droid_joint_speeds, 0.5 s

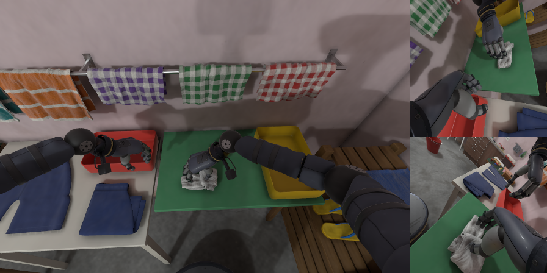R joints 51 22 -78 80 85 -53 -53, 467 24 872, 1 2 -100, -14 99 2, 45, tips 15 16 124, 21 76 125, 4 76 125, -12 77 122, -28 78 110. L joints 47 63 -69 105 79 -41 -18, 488 239 943, 0 0 -100, -61 79 0, 38, tips 15 -21 124, 21 -74 125, 4 -73 125, -13 -74 121, -28 -75 109. Torso joints 822. Base. Head 0 50. Camera 127 0 1529, 64 0 -77, 0 -100 0

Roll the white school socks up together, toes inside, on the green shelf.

[0.01, 0.03, 0.03, 0.06, 0.04, -0.02, 0.01, 0.55, 0.000, 0.000, 0.000, 0.000, 0.000, 0.000, 0.000, 0.000, 0.000, 0.000, 0.000, 0.000, 0.000, 0.000, 0.000, 0.00, 0.00, 0.00, 0.00, 0.00, 0.00, 0.00, 0.61, 0.000, 0.000, 0.000, 0.000, 0.000, 0.000, 0.000, 0.000, 0.000, 0.000, 0.000, 0.000, 0.000, 0.000, 0.000, 0.000, 0.000, 0.000, 0.000, 0.00, 0.00]
